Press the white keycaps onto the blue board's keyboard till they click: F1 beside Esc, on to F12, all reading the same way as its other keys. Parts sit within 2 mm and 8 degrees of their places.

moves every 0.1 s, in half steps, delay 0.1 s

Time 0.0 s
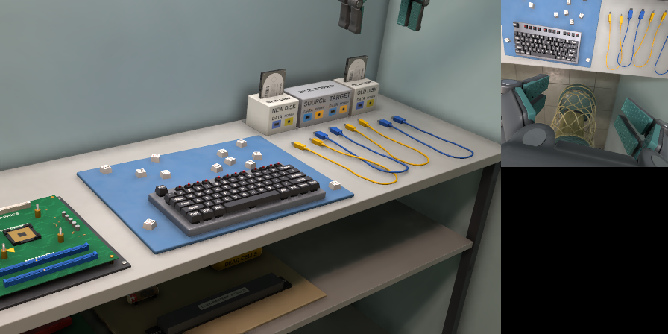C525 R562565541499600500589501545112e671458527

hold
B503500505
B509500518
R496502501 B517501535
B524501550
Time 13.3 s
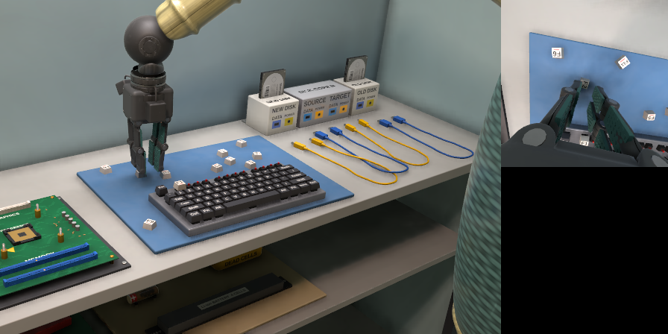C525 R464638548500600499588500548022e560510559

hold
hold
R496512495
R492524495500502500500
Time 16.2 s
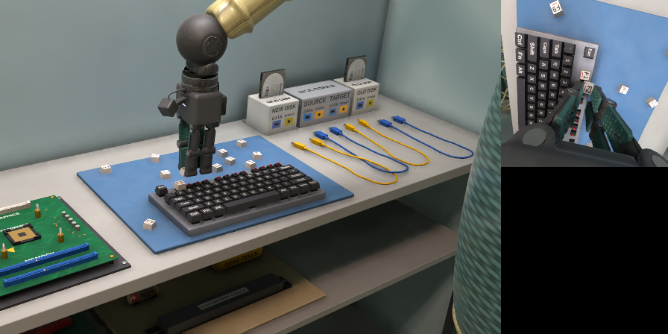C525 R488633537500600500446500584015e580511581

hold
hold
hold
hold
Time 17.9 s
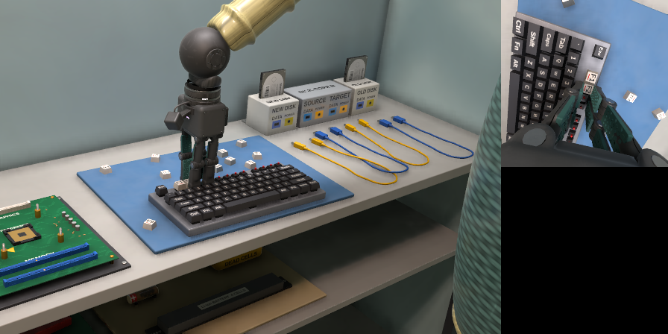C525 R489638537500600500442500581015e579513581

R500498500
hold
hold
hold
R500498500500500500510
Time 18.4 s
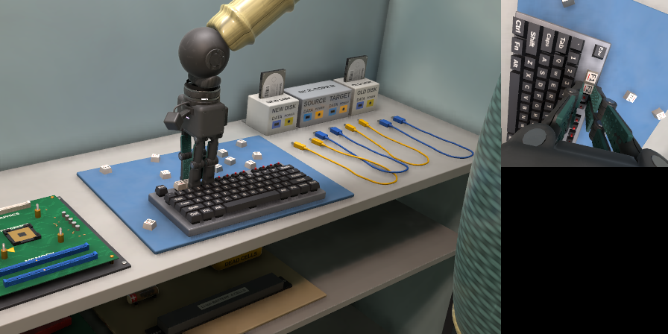C525 R489638537500600500442500581016e578513581

R500498500500500500506
hold
hold
R500498500
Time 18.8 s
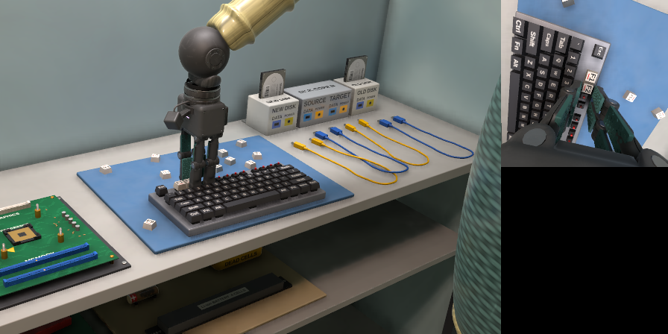C525 R489638537500600500442500581022e579513581

R500494500
R501488504500504500500
R505482509500508500500
R513478529500520500500
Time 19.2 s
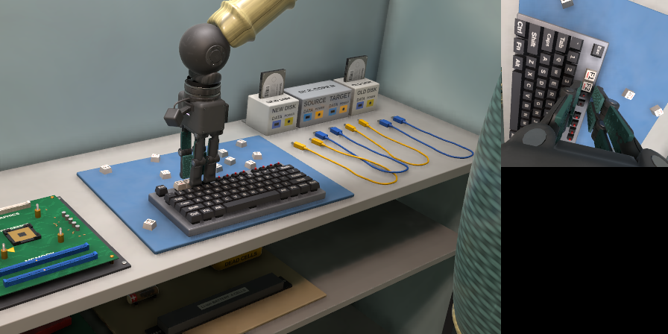C525 R489635538500600500444500583022e580512581

R523480555500538500500e539480519
R536486583500558500500e553480527
R547494606500574500500e562476528
R552498619499582498500e563476525
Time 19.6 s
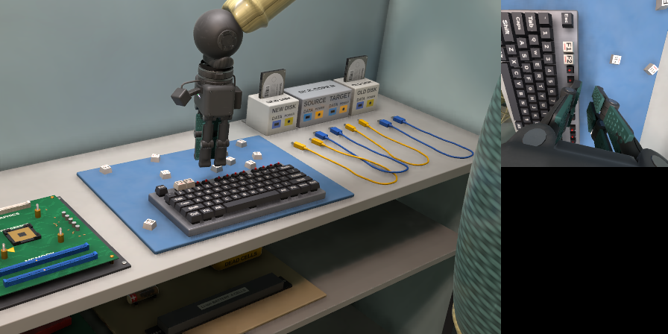C525 R496632555499600500482500598022e591507586

R553502623499584498500e560480524
R549508618500582500500e553486521
R548514610502578499500e543490518
R540518596502568499500e531496514
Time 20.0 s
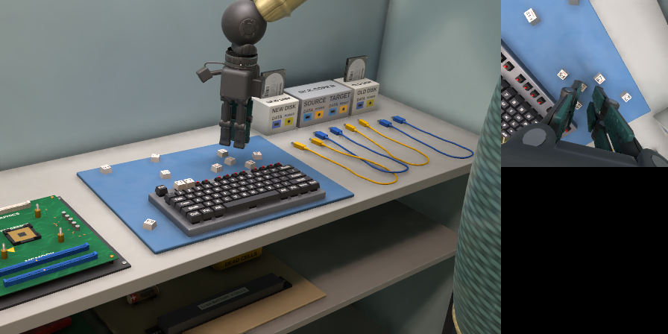C525 R508635583499600499548501588022e603504591

R531520576502554499500e519500510
R522518554501538497500
R515512535502524499500
R509506518500512500500
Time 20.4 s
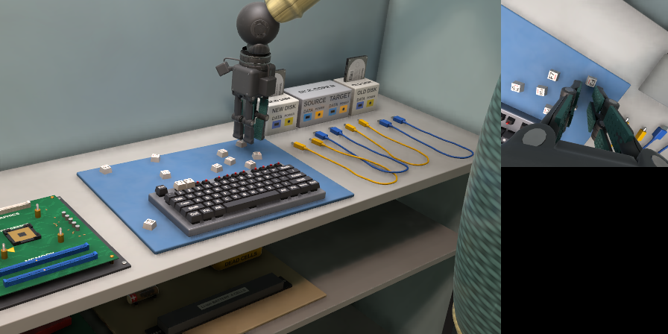C525 R513638594500600500568500573022e606504593

R504500505500504500500
hold
hold
R499500498
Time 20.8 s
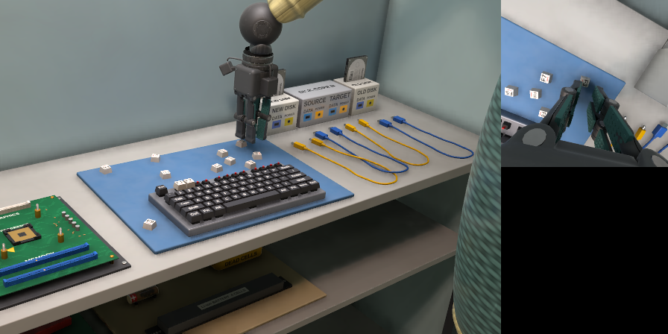C525 R513638594500600499570501572022e606504593

hold
hold
R497500499
hold
hold
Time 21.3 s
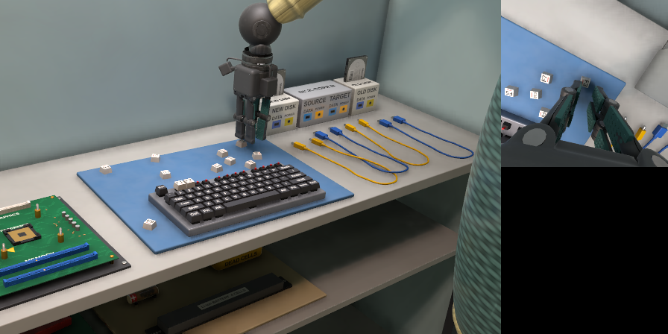C525 R513638594500600500570501572022e606504593

hold
R497512497500502500500
R492524495500504500500
R492526497
R497518499
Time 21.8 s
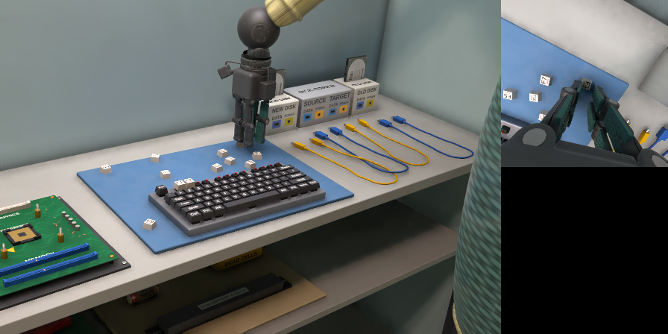C525 R512642594500600499571500571022e603506593

R500506500
hold
hold
R499500498
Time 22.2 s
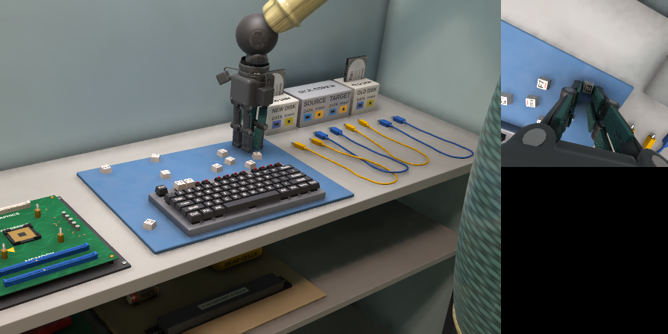C525 R512643594500600499571501571022e603507593

R500500500502500499486
R500500500
R499500498500500500500
hold
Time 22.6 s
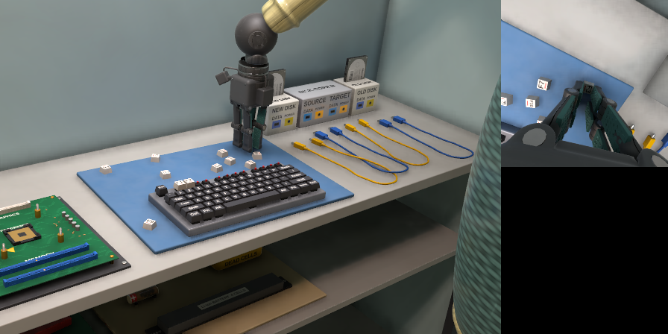C525 R512643594500600500571500571015e602506592

R499498498
R496490489500492500500
R490478474500480500500e504494499
R483466449500462500500e502490495
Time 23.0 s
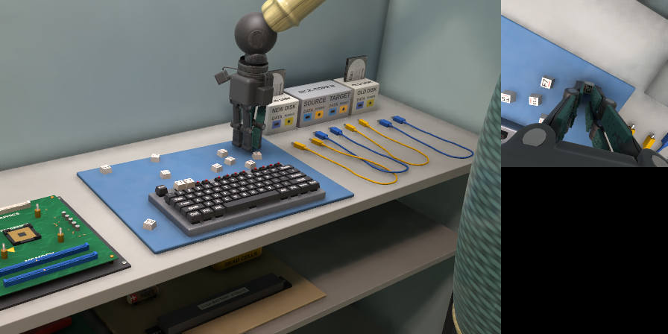C525 R511641591500600500566500575015e603506592

R474460426500446500500e494490489
R467464406500430500500e480494486
R462474393500420500500e469504486
R460488389500418500500e460512485
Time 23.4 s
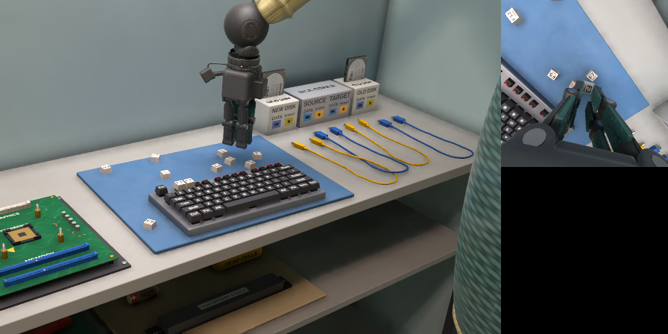C525 R504634572500600501521499598015e599504589

R459496391498420501500e456520485
R464498398498424501500e456520485
R467500408498430501500e456520485
R474500424500442500500e463518486
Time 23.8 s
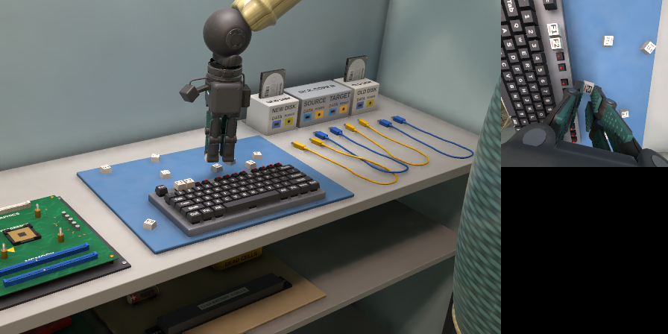C525 R495633548500600500460500591015e589508585

R479500439500456500500
R485500461498472501500
R491498476498482501500
hold
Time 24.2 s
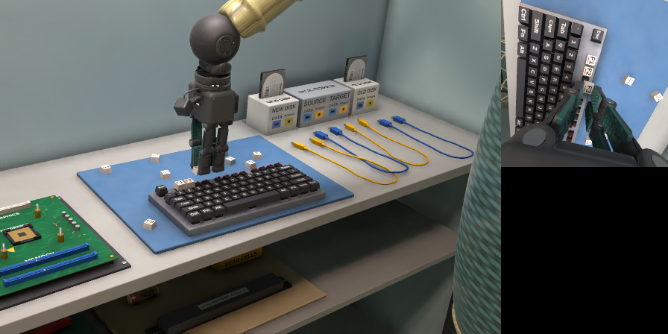C525 R493633540500600500443500582015e584510583

R499500496
hold
R500500500
hold
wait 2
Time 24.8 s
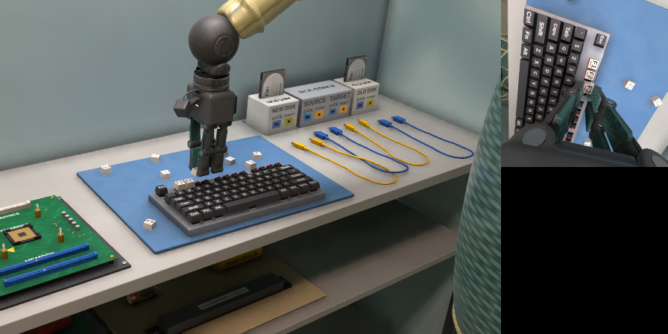C525 R492633540500600500442500582015e584510583

hold
R501498502
hold
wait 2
R500510496
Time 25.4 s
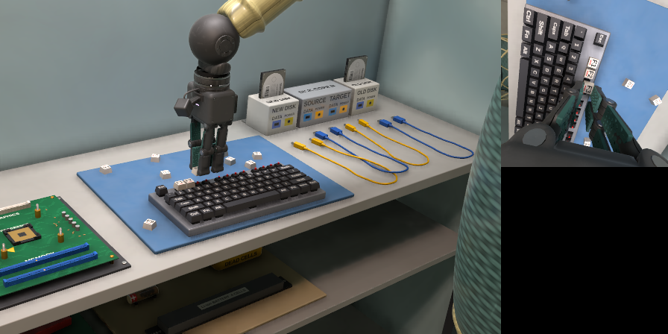C525 R492633540500600500442500582015e584510583

R500518496
R501520497
R500518500
R500518500e493514503
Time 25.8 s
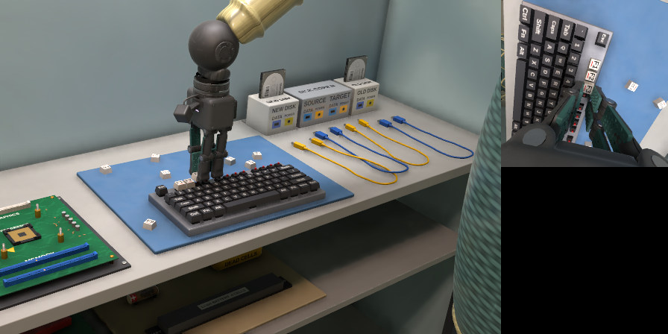C525 R493637540500600500442500582015e582511583

R499518498e493516505
R499520498
R499522498
R500512500
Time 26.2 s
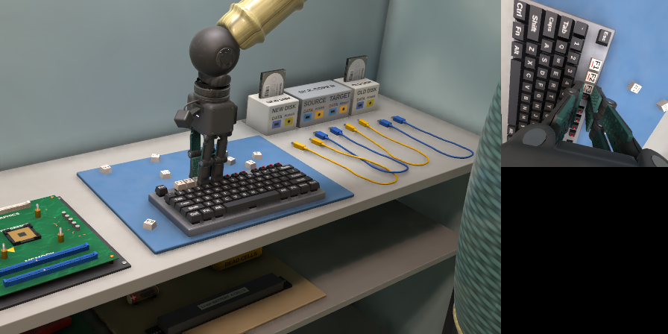C525 R493638540499600500442500582015e582513584

R500502500
R500498500
hold
hold
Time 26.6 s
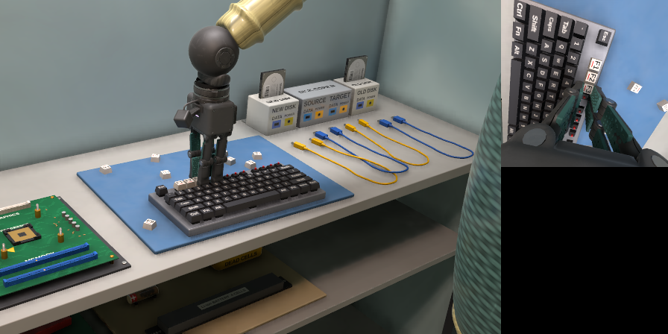C525 R493638540500600500442500582015e582512583

R499498498500498500510
R499498498500498500506
R500500500500500500500
hold
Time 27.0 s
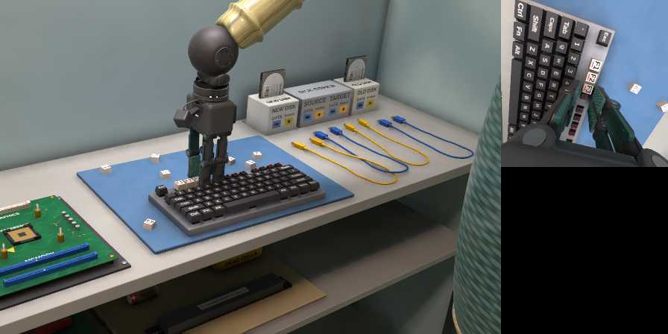C525 R493638540500600500442500581021e582512583

R500496500
R501490502500498500500
R508482514500488500500
R516476532500476500500e537502529
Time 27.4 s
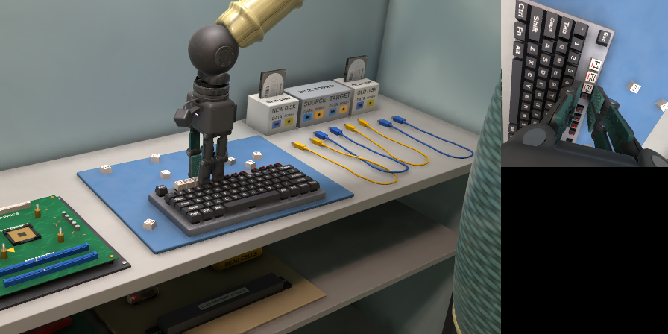C525 R493636540500600500441500580021e584511584

R528474558500458500500e557510545
R540476583500440500500e578516558
R548480597500428500500e589526565
R553490606500420500500e592532563
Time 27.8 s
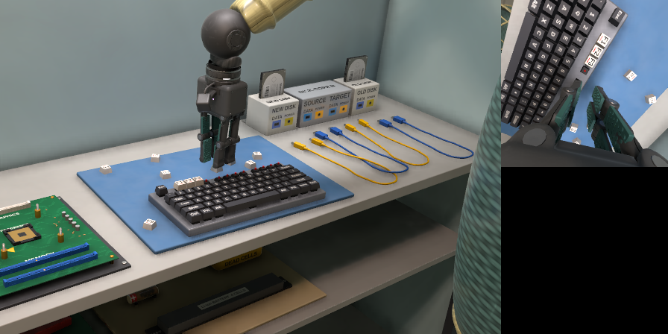C525 R501630557499600500412499548021e599515596

R552506604499420498500e585538555
R548518598499426498500e573542547
R540528583500436500500e559540538
R532530567502448499500e545534528
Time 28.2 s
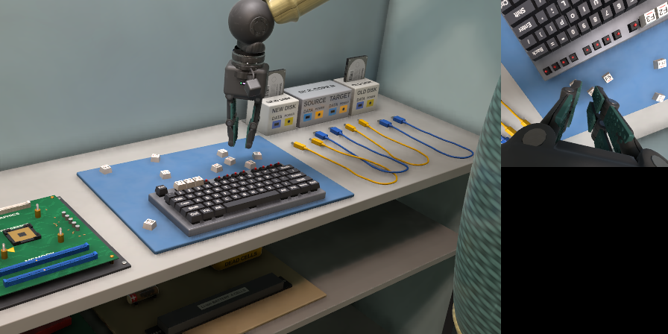C525 R510633577500600499400500500021e616523607

R524526547502464499500
R514518531502476499500
R506508517500488500500
R502504506500496500500
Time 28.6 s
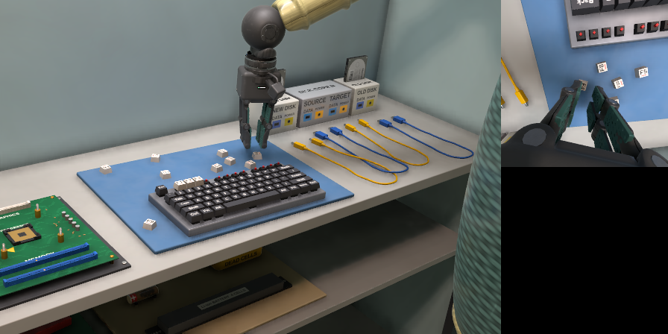C525 R515638586500600499403500475021e621528609

hold
hold
hold
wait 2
R499498498
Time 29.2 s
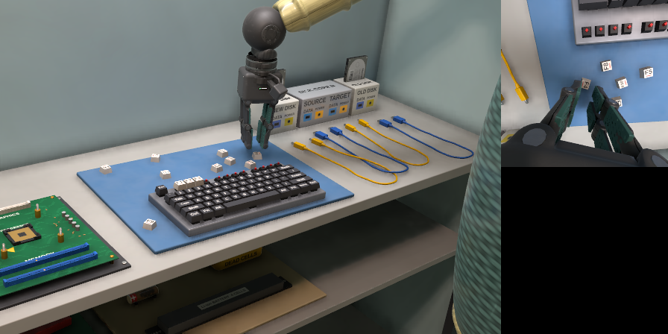C525 R515638586500600500403500475021e621528609

hold
hold
hold
R503512501
R507524502
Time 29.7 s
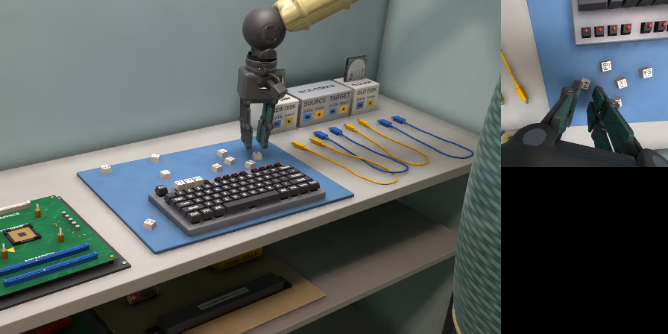C525 R515639586500600500403500475021e621528609

R505526502
R503518501
R499508498
R499502498
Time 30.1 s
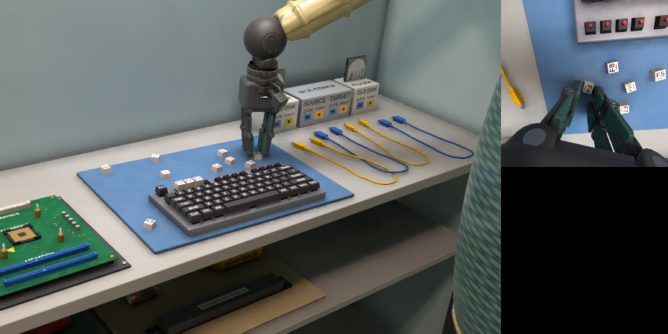C525 R516643587500600499403500475021e620529610

hold
hold
R500498500500500500487
hold
hold
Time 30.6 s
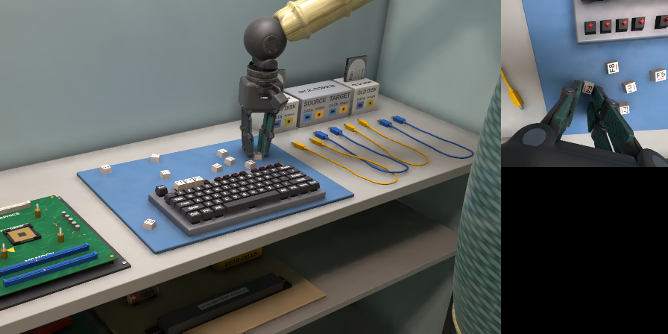C525 R516643587500600500403500475015e620529610

hold
R497494493500504500500
R490482480500514500500e494492496
R480466458500530500500e480476486
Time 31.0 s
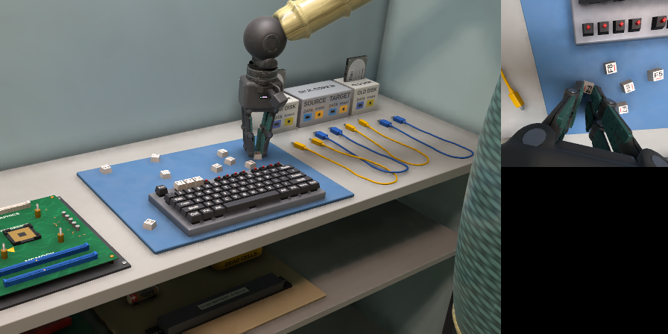C525 R515641584500600499402500483015e620529609

R470450432502550499500e462458474
R460448412502568499500e445450463
R456456399500578500500
R452470396500580500500
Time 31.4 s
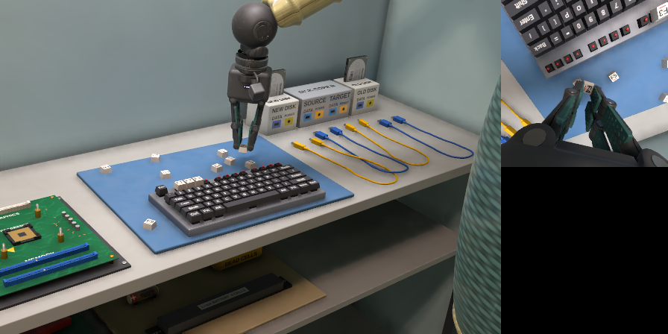C525 R507631567500600500403500526015e608518602

R454488400500580500500e421460444
R459504409498574501500e427476448
R467516425498560501500e436484454
R474516443498546501500e450490463
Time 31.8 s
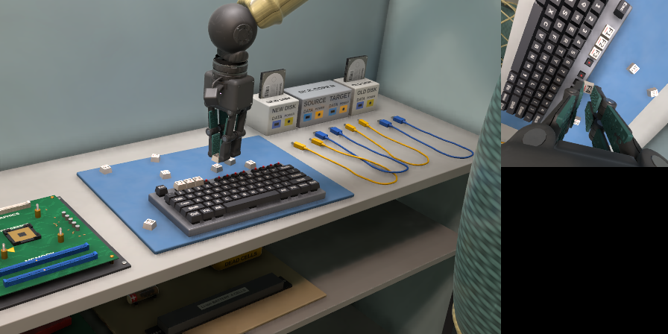C525 R498632546500600500433500575015e592511590

R483512461498530501500e467494476
R490506480500516500500e482498486
R497502493
R499500498500502500500
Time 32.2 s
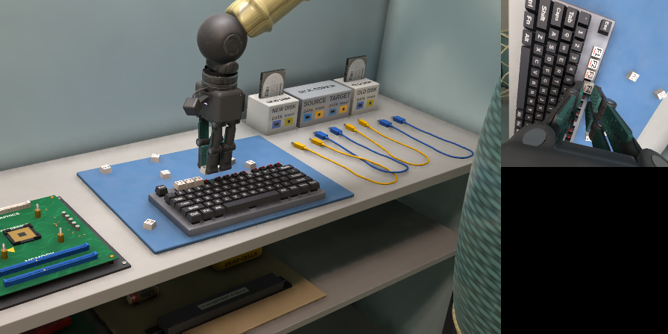C525 R496633542500600500442500581015e587510586

hold
hold
R502508499
R502514499
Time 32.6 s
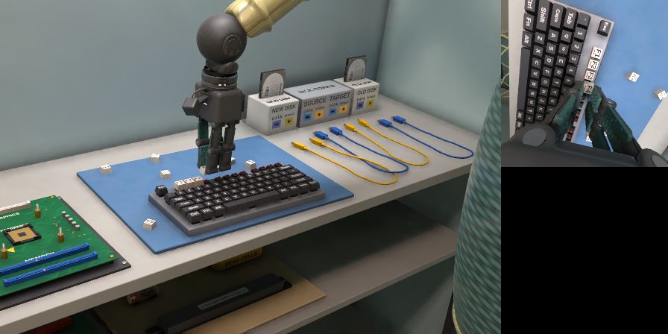C525 R496634542500600500442500582015e587510586

R502518499
R502518499
R499518498
R499518498
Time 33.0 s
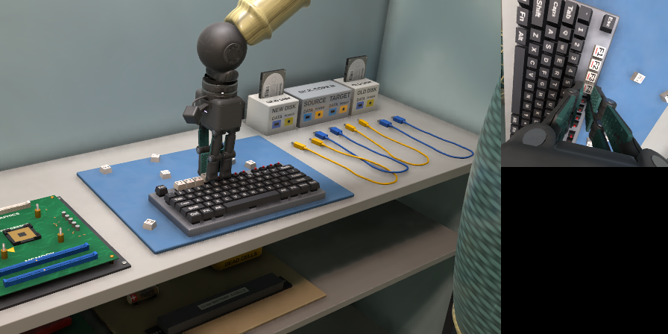C525 R496638542500600500442500582015e585512586

R500518500
R500522500500500500500
R500512500e497510503
R500500500e501504502
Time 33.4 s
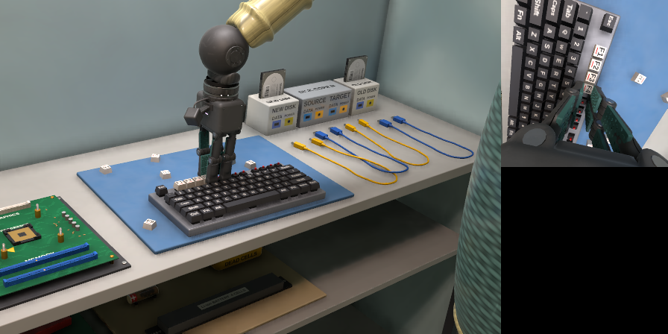C525 R496638542499600499442500582015e586512586

R500498500
hold
R499498498
hold
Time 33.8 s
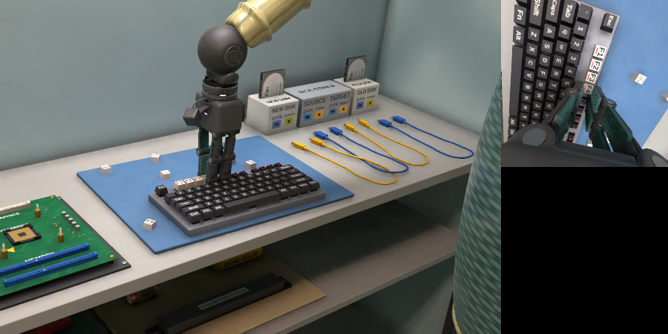C525 R496638542500600500442500582015e586513586

R499498498500500500510
R499498498500500500506
R500498500
hold
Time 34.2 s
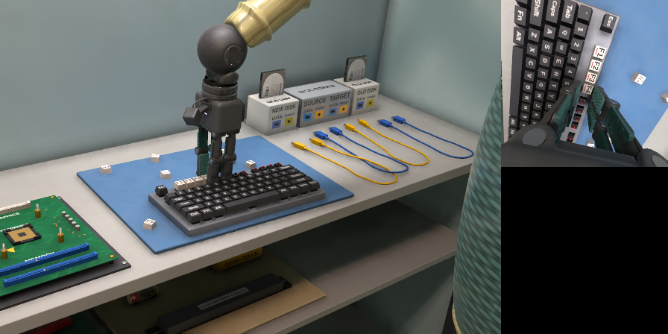C525 R496637542500600500442500582021e586512586

hold
R500496500
R500492500
R500486500
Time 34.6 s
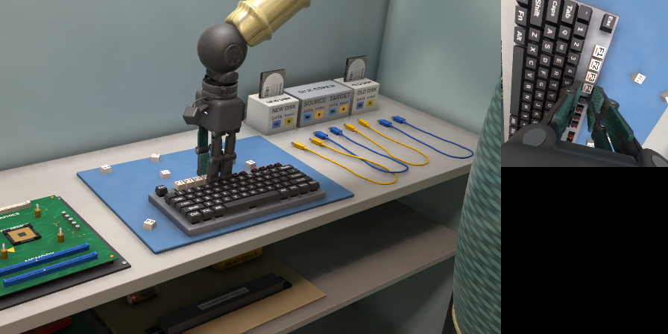C525 R496636542500600500442500582021e586512586

R499480503500498500500
R496482523500492500500
R492488548500486500500
R488502571500478500500e523530534
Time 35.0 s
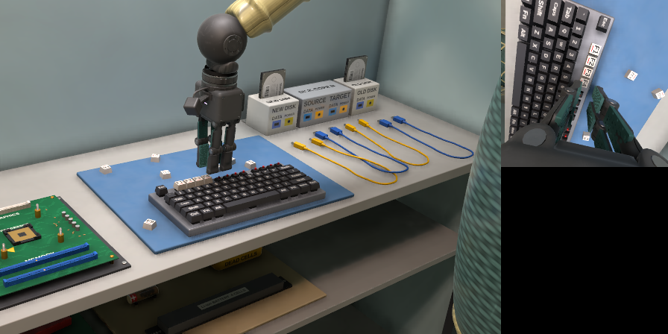C525 R495633549500600500436500577021e589512588

R488514581500476500500e522540536
R491522561500482500500e512534525
R495520532500490500500
R495512510
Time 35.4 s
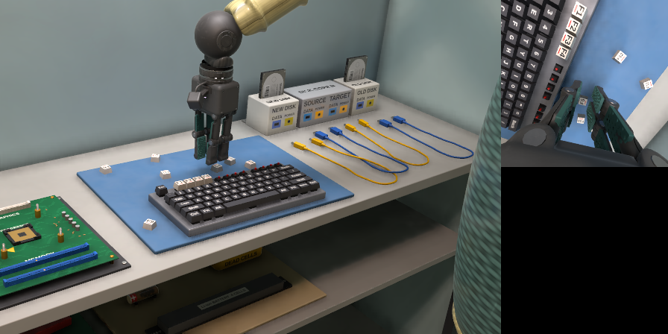C525 R493637561500600499427501569021e592519594

R498508501
hold
hold
hold
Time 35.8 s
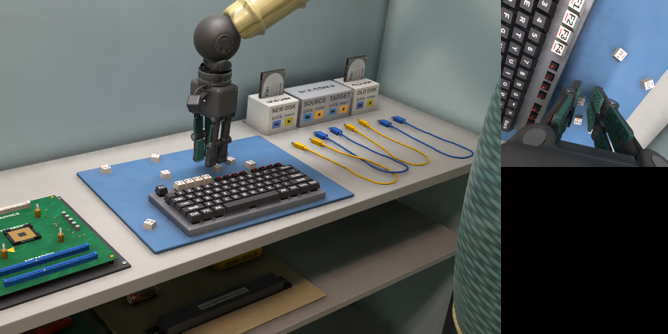C525 R493638561500600499428500569021e592519594

R503512497
R505526496
R503528497
R500518500
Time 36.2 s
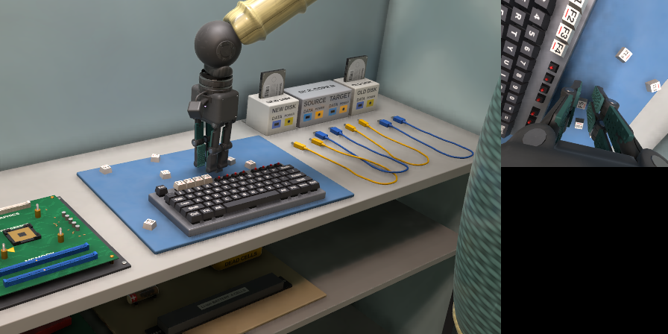C525 R494642560500600500428500569021e590521594

R500508500
hold
hold
hold
R499498498500500500487
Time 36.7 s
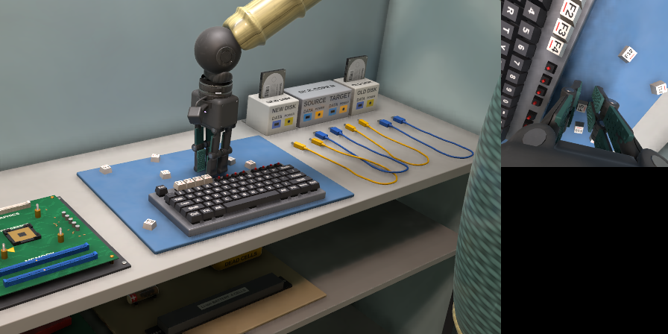C525 R494643560500600500428500569021e590521594

hold
R500500500
hold
R500494500500506500500
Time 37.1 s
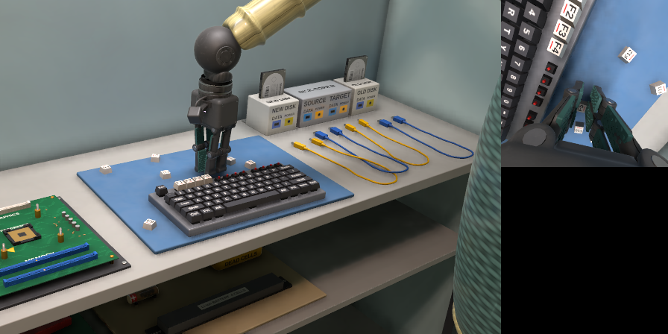C525 R494643560500600500428500569015e590521594

R501484497500516500500e506490498
R502472495501534502500e505476492
R505464492500558500500e504460483
R508462486500578500500e501450474
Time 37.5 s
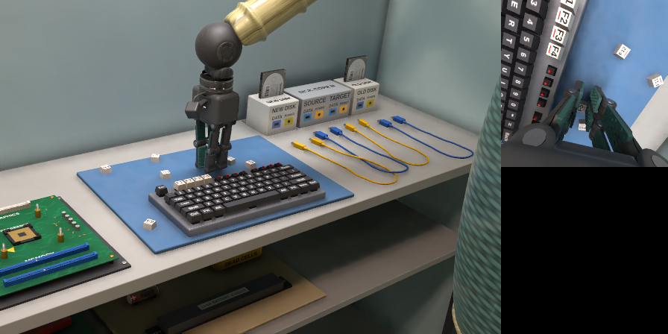C525 R494638559499600500448500585015e591516592

R509470484502594499500e496446467
R509480484499602498500
R508490486499604498500
R510498486500604500500e482452453
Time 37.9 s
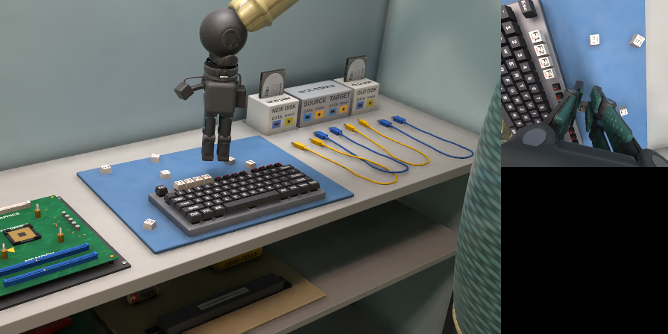C525 R496633556500600500519500598015e589504583

R509500484500604500500e482454451
R509498484500604500500e477452445
R509498484500604500500e475450439
R509500484500604500500e475454435
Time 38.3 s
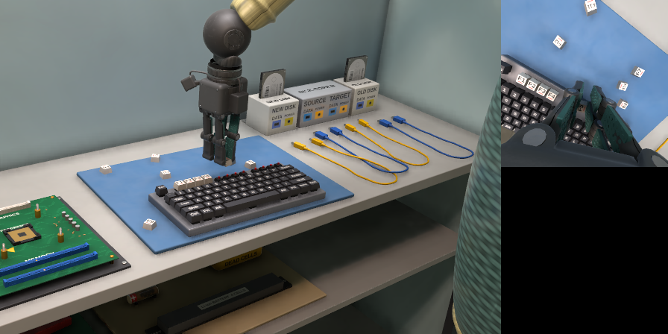C525 R498633553499600500583501556015e584493571

R510500486500604500500e473456429
R510498486500604500500e472458427
R509498484500604500500e471460423
R509500484499600498500e471468423
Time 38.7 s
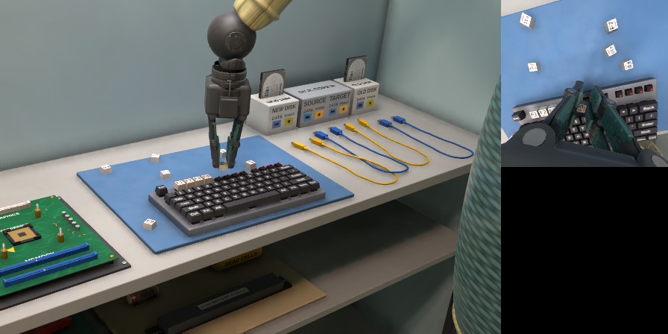C525 R500633550499600500600501491015e578484555

R510500486499594498500e475472428
R508498488500580500500e479478438
R505498492500564500500e483484449
R504500494502548499500e488490464
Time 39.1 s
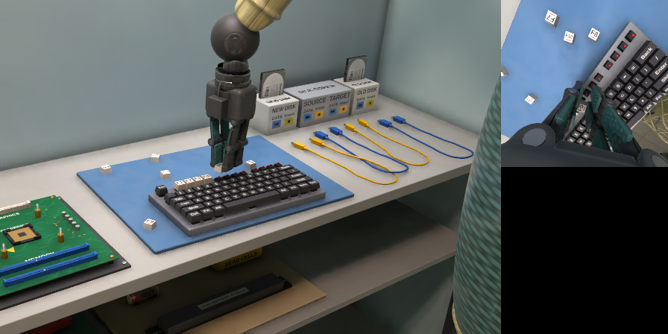C525 R502633547500600500569500428015e574479542

R502500495500530500500
R501500497500516500500
hold
hold
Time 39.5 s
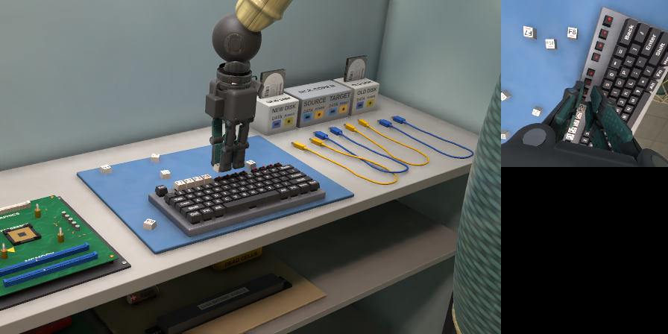C525 R502633547500600500558500418015e573479539

hold
R500506500
R499512498
R499516498
